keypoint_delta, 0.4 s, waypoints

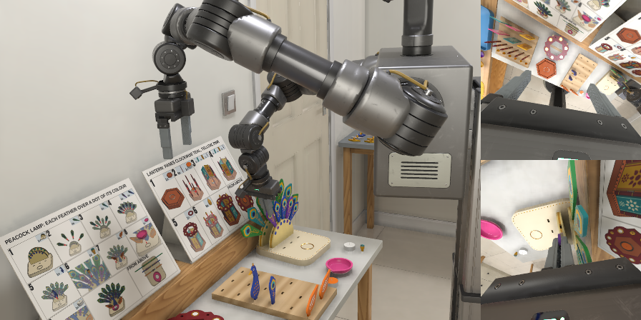R 49 669 1590, 18 95 25, -81 0 58, 4. L -169 326 1200, 0 100 0, 27 0 96, 110. Base. Camera 1571, -2 29 96, 100 6 0

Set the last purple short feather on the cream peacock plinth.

R502509504513499491487499510 L500500500 B500500500
